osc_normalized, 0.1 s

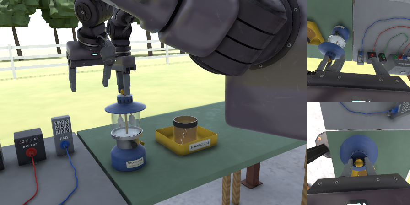R 573 -60 280, 0 -1 -100, 96 -29 1, 34. L 509 127 340, 45 -17 -88, 35 93 -1, 78. Base. Camera -54 536 452, 62 -75 -25, -78 -63 -4

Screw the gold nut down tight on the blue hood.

[-0.002, -0.002, 0.004, 0.002, 0.007, 0.332, 0.39, 0.000, 0.000, 0.000, 0.000, 0.000, 0.000, -0.42, 0.000, 0.000, 0.000]
